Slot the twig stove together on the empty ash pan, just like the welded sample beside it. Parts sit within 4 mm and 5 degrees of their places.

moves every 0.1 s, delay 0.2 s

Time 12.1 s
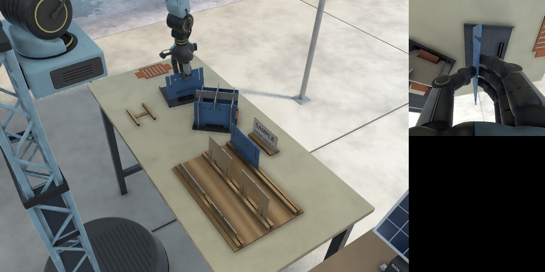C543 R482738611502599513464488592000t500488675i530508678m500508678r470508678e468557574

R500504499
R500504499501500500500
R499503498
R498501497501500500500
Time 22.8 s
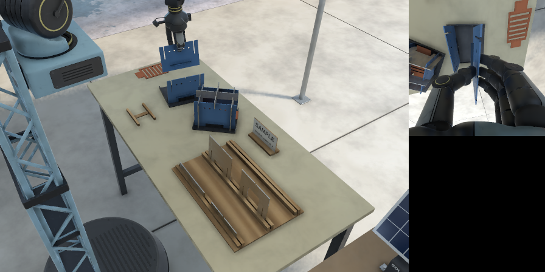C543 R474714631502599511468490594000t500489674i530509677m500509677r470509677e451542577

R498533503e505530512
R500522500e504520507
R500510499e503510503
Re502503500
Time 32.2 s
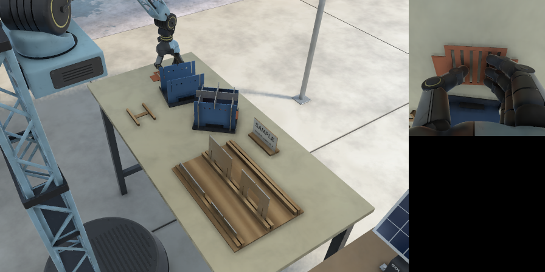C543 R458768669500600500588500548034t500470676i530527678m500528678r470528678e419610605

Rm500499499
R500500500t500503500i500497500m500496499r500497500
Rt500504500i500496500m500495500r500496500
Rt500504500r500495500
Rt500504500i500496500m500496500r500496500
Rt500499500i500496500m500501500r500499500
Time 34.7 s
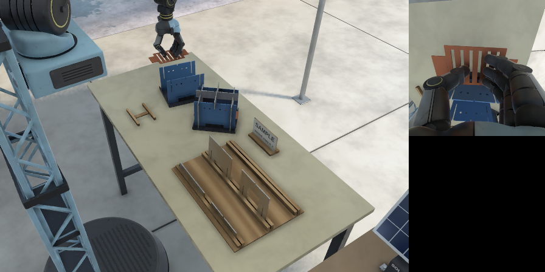C543 R462735662500600501590499543028t500472676i530524678m500524678r470524678e418579603

R525486445499504501500e523469484
R526495444499503501500
R525503448499502500500
R520508456
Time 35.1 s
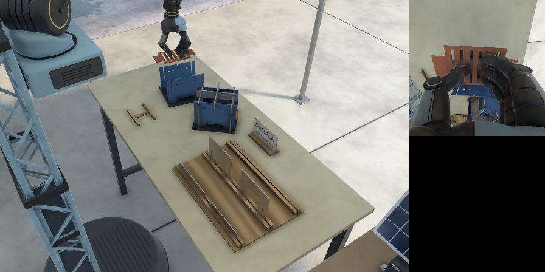C543 R471726641500600501592500538028t500472676i530524678m500524678r470524678e425561596

R511514473499501500500
R505517489
R501512497
R500504499
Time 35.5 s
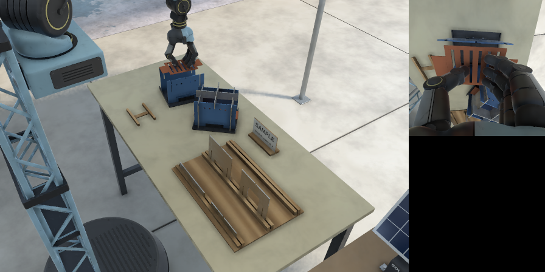C543 R478730626500600500593500537028t500472676i530524678m500524678r470524678e437557591

hold
hold
R500503500501500500500
R500508500
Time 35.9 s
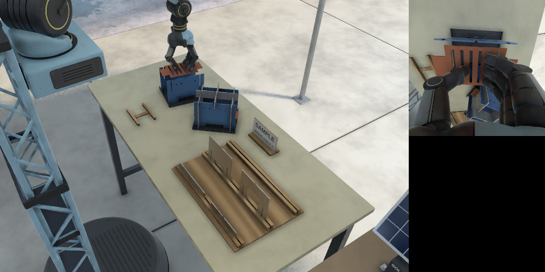C543 R478733625500600500593500536028t500472676i530524678m500524678r470524678e438560592

R501515499
R500520499
R500527500
R500531500
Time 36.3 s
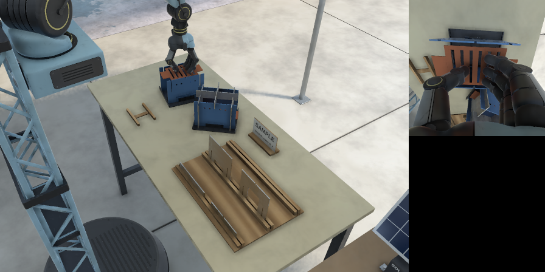C543 R479738625500600500593500536028t500472676i530524678m500524678r470524678e440563593

R500533499
R500531499
R500524499
R500517499
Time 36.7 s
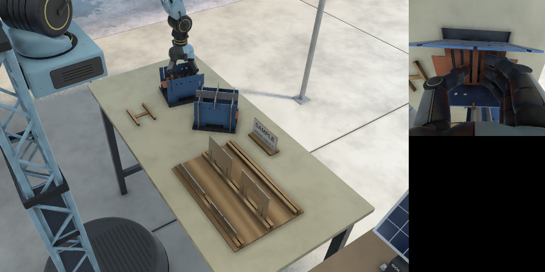C543 R479751625500600500593500536028t500472676i530524678m500524678r470524678e443574595

R500511500
R499508499
R500503500
hold
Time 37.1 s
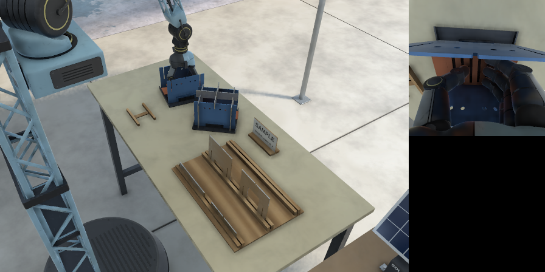C543 R479759625500600500593500537028t500472676i530524678m500524678r470524678e445582596

hold
Rm500486495
Rt500520493i500491497m500490497r500490497
Rt500507498i500498499m500498499r500498499
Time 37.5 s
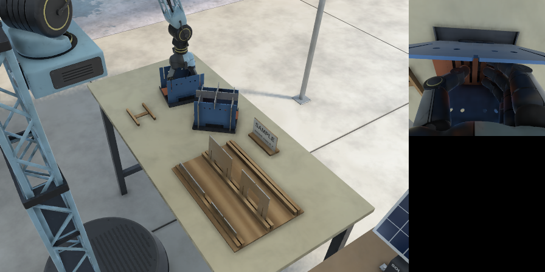C543 R479759625500600501593500537028t500472676i530524678m500524678r470524678e446583596

Rt500499500i500503500m500504500r500503500
R500498500t500497500i500504500r500504500
R500498500i500504500m500504500r500504500
hold
Rt500499500i500501500
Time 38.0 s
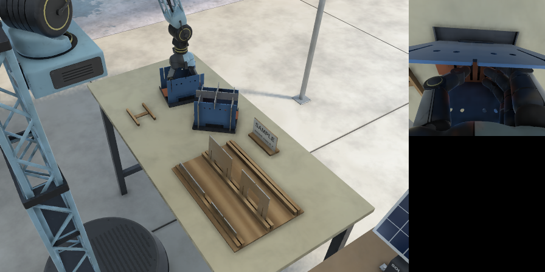C543 R479759625500600501593499536030t500472676i530526678m500526678r470526678e445583596

hold
R500497500
R500490500
R500480500
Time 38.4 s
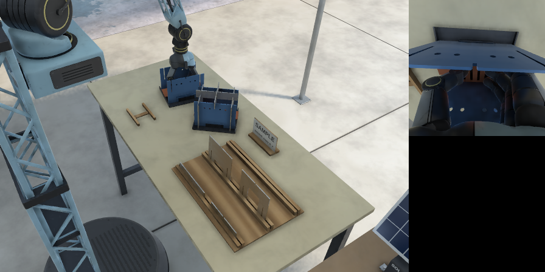C543 R479759625500600501593499536035t500470676i530528678m500528678r470528678e445583596

R500464499
R500450499
R500441499e484450491
R501440495e484450488
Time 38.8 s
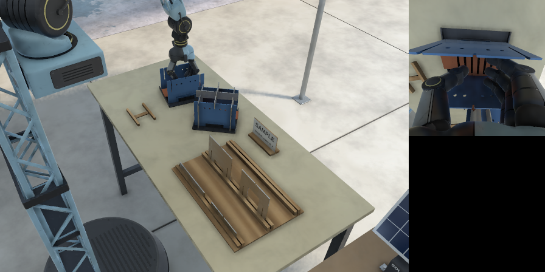C543 R479748625501600501593499536035t500470676i530528678m500528678r470528678e444575595

R507453478e499456482
R513470457499499500500e517464476
R519487443500498500500e531474472
R520496439500498500500e539482470
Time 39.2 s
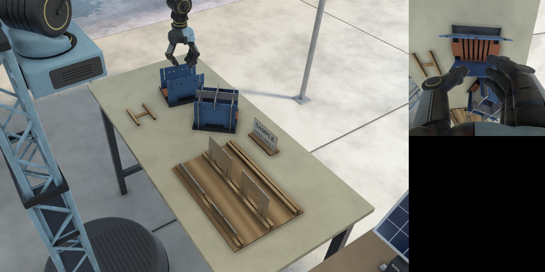C543 R480726619501600501593499537035t500470676i530528678m500528678r470528678e440554589

R519500438500497500500
R518500439500497499500
R519500439500497499500
R518500439500497500500
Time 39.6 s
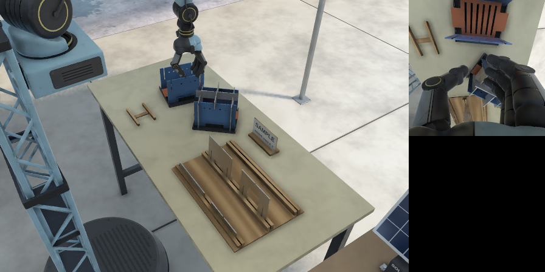C543 R489724593502600502591498540035t500470676i530528678m500528678r470528678e457545575

R518501440500497500500
R519501441500498499500
R518500441500498499500
R517500442500497499500
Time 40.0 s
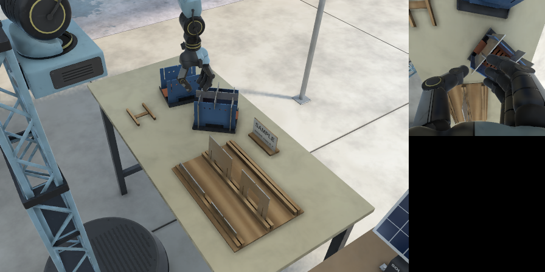C543 R496724568503600502590496544035t500470676i530528678m500528678r470528678e476541557

R518501441500497499500
R519501440500497499500
R519501439500497499500
R519500439
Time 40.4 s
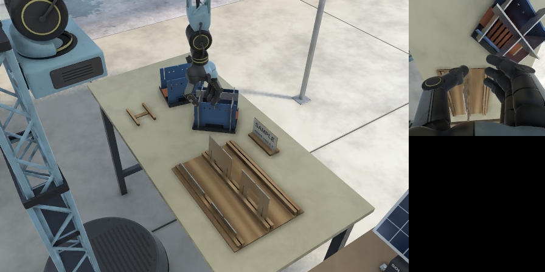C543 R504724543505600503587494548035t500470676i530528678m500528678r470528678e490540536

R518501439501498500500
R518501439501497499500
R518504440
R517508443500499500500
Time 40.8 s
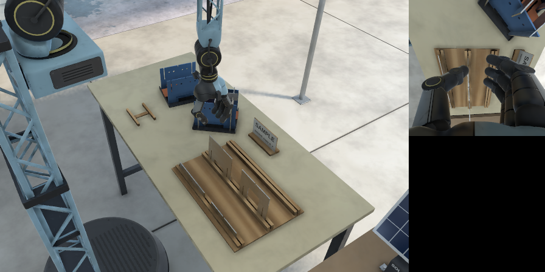C543 R512725517506600504585493552035t500470676i530528678m500528678r470528678e501540511

R512515459
R507520477
R503516492
R501507499499500499500
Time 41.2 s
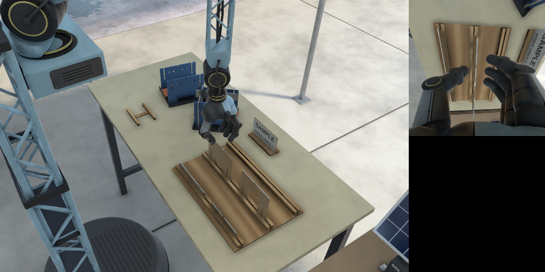C543 R518729496506600505584493553035t500470676i530528678m500528678r470528678e507544489

hold
hold
R500506501t500501500i500499500m500499500r500499500
R500513501t500504500i500496500m500495500r500496500
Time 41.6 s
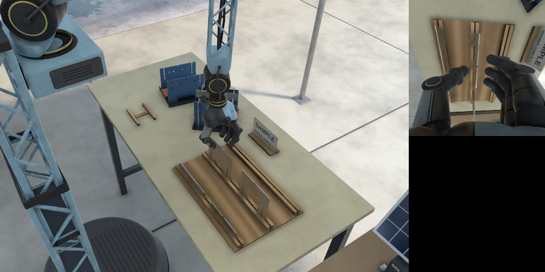C543 R519732495506600504584493553035t500470676i530528678m500528678r470528678e509548488

R499516501t500505500i500495500r500495500
R499516500t500505500i500495500m500495500r500495500
R499516500t500505500i500495500m500495500r500495500
R500515500t500505500i500495500m500495500r500495500
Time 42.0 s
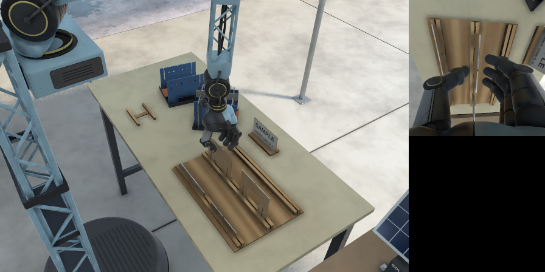C543 R519738495506600504584493553027t500473676i530524678m500524678r470524678e511552488

R500509500t500505500i500495500m500495500r500495500
R500503500t500505500i500495500m500495500r500495500
Rt500505500i500495500m500495500r500495500
Rt500505500i500495500m500495500r500495500
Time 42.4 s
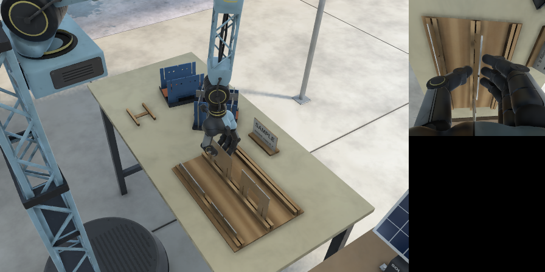C543 R519743495506600504584493553016t500479676i530519678m500518678r470518678e513558489

Rt500505500i500495500m500494500r500495500
Rt500505500i500495500m500494500r500495500
Rt500505500i500495500m500494500r500495500
Rt500505500i500495500m500495500r500495500
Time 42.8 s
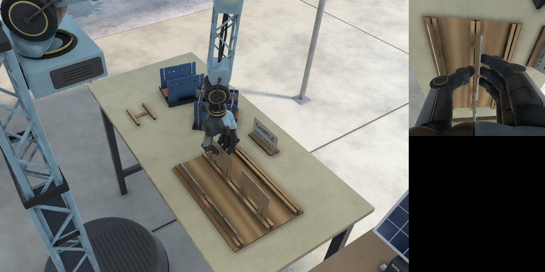C543 R519743495506600504584493553004t500484676i530513678m500512678r470513678e513558489

Rt500504498i500498499m500497498r500498499
Rt500513494i500494497m500493496r500494497
Rt500522488i500489495m500488494r500489495
Rt500524486i500488494m500486493r500488494
Rt500524487i500487494m500485494r500487494
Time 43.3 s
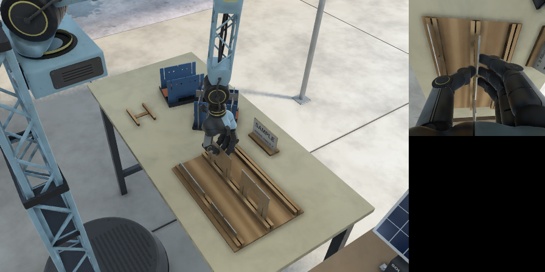C543 R519743495506600504584493553000t500487676i530509678m500509678r470509678e513558489

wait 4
R499499500
hold
hold
hold
R499490500
R499481501
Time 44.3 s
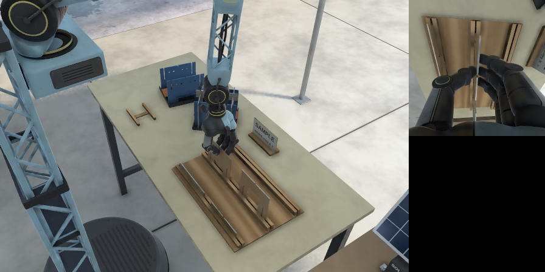C543 R519743495506600504584492553000t500489675i530509678m500509678r470509677e514558488

R499469503
R499459507500501500500
R497452517
R495451527500501500500
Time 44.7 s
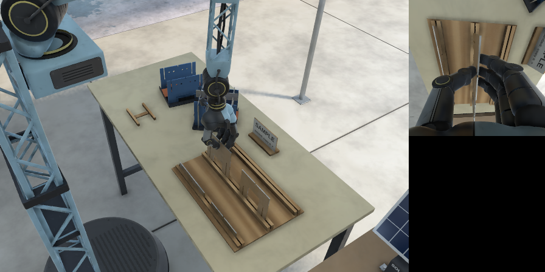C543 R518734496507600504585492553000t500489675i530509678m500509678r470509677e511551489

R493454536500502500500
R492458542500502500500
R492462546500502500500
R492466549500502500500
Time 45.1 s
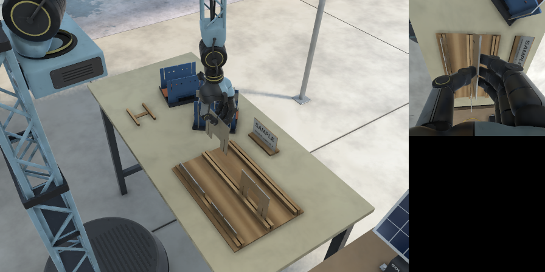C543 R516714508507600504586492551000t500489675i530509678m500509678r470509677e499532497

R491472551500502500500
R490477551501502500500
R490482553501502500500
R491485553500503500500
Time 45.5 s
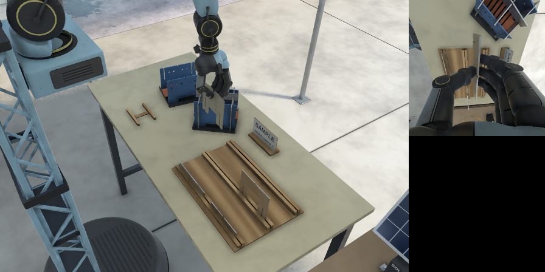C543 R512701529508600504587491548000t500489675i530509678m500509678r470509677e484520515

R490490556500503500500
R489493558500502499500
R489496558500502499500
R489497558500502499500
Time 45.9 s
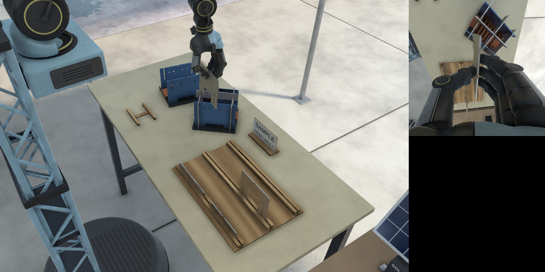C543 R508696553508600504589491544000t500489675i530509678m500509678r470509677e472516532

R489499559501502499500
R489501558501502499500
R489502557500502499500
R489502558500502499500
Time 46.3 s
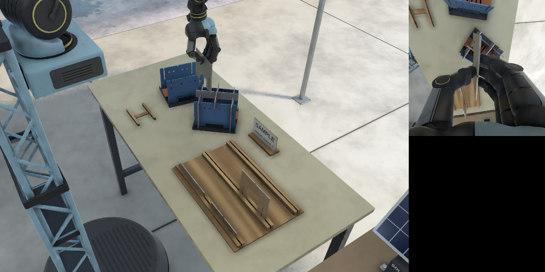C543 R503695578510599504590489542000t500489675i530509678m500509678r470509677e459519551

R489504559501502499500
R490506558501502499500
R489508556501502500500t500523488m500485492
R489511556501502500500
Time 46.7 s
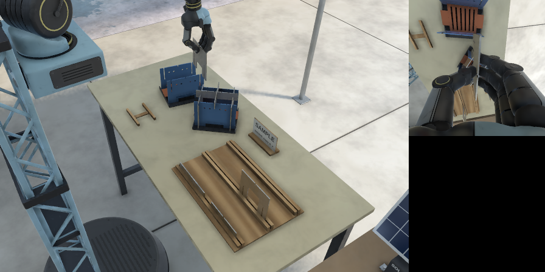C543 R499697603510599504592489539000t500489675i530509678m500509678r470509677e447526567

R490514551
R492517543
R495518528
R498518513
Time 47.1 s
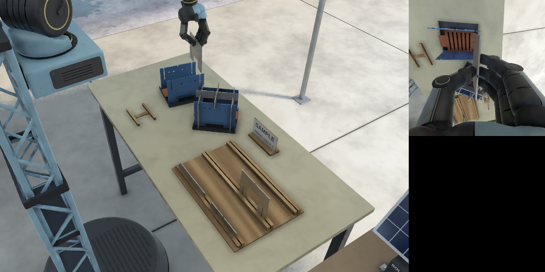C543 R494703626510599504592489537000t500489675i530509678m500509678r470509677e438537580

R500511503501500499500
R500504499
hold
hold
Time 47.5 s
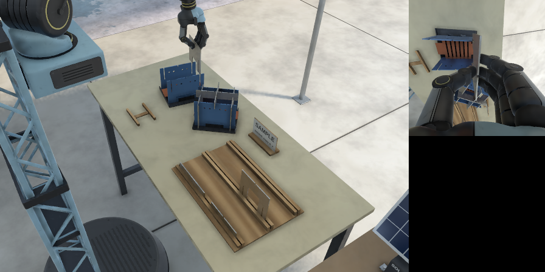C543 R494710631511599504592488536000t500489675i530509678m500509678r470509677e437545586

hold
R500499498500500499500
R500499496500500498500
R500501496
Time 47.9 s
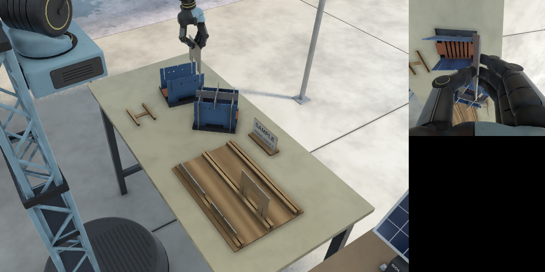C543 R494710631511599505592488536000t500489675i530509678m500509678r470509677e437545585

R501503498
R501505499
R500504500
R499502499
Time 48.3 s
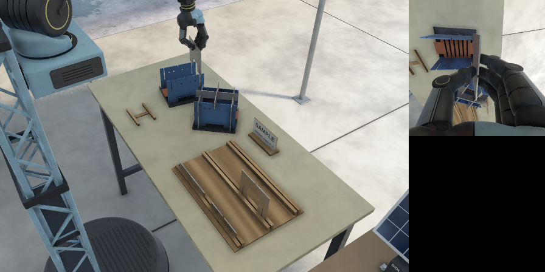C543 R494711630513599505592486536000t500489675i530509678m500509678r470509677e436545586

hold
R500499499
hold
R500499500
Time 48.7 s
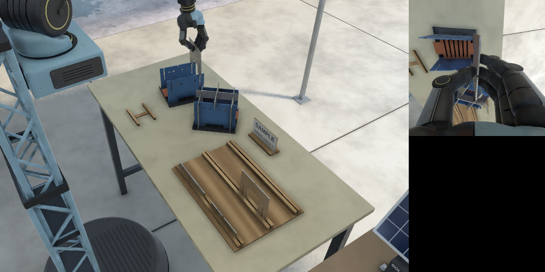C543 R494712630513599505592486536000t500489675i530509678m500509678r470509677e437546586

R500506500
R501515500500499501500
R501524500
R501527501
R499523499
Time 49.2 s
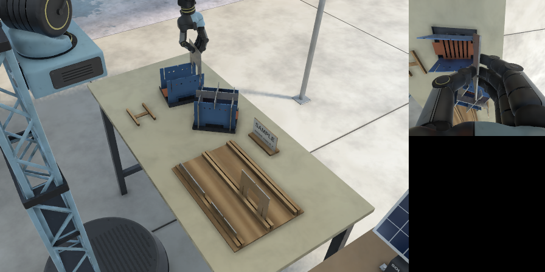C543 R494716630512599505592487537000t500489675i530509678m500509678r470509677e438549587

R499515499
R500509500
R500508500
R500511499
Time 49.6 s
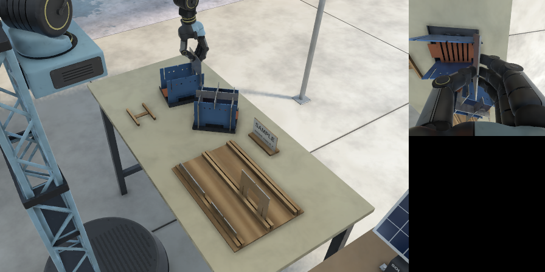C543 R494726630512599504592487537000t500489675i530509678m500509678r470509677e441557590

R500516499
R500522499
R500527499
R500524500
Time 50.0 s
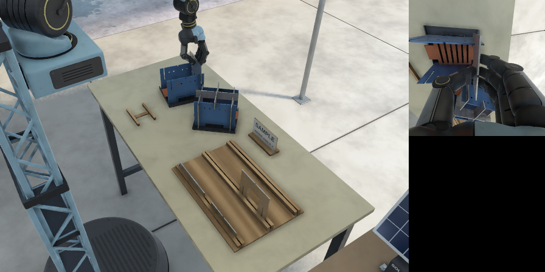C543 R494731630512599505592487537000t500489675i530509678m500509678r470509677e443561591

R500517499
R500511499
R500508499
R500504500
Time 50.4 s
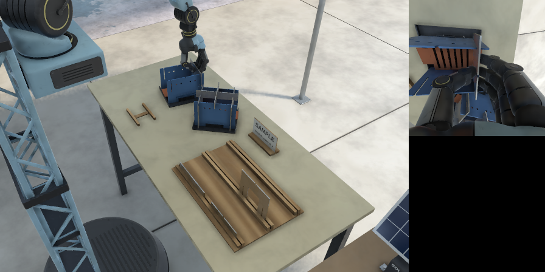C543 R494741631512599505592487537000t500489675i530509677m500509678r470509677e445570593

hold
hold
Rt500514494i500492497m500491496r500492497
Rt500502499i500499499m500498499r500499499
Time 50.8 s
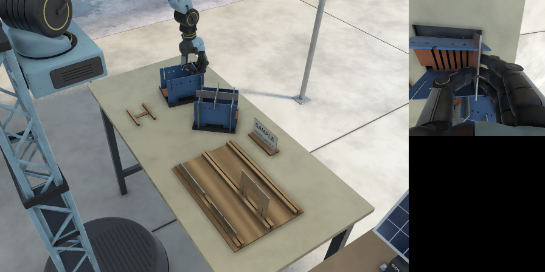C543 R494743631512599505592487537000t500488675i530509678m500509678r470509678e446572593

Rt500499500i500501500m500501500r500501500
R500500499
Rt500500499i500501500m500501500r500501500
R500498499t500499500
R500490499t500496500i500504500m500504500r500504500
R501478498t500491500i500509500m500509500r500509500
R503464491t500488500i500511500m500511500r500511500
R505457480t500492500m500509500
